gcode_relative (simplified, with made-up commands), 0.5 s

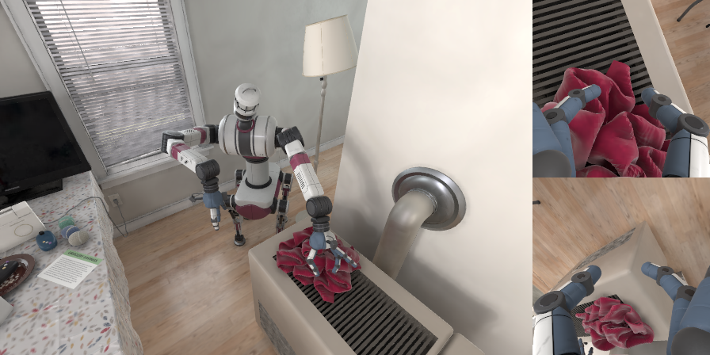R 773 -6 878, 23 11 -97, -94 -24 -25, 47, tips 0 -33 145, 23 102 130, 0 32 147, -23 102 130. L 896 441 824, 54 18 -82, 36 -93 3, 48, tips 0 34 145, 23 -103 129, 0 -32 146, -23 -103 129. Camera 1455 345 1615, -80 -16 -57, -18 98 -3

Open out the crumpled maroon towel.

T1 G91 G1 X-0.1 Y0.5 Z0.1 A0.0 B-0.1 C0.0 S47.5
T2 G91 G1 X29.3 Y11.1 Z-43.1 A1.5 B-0.5 C1.3 S47.9
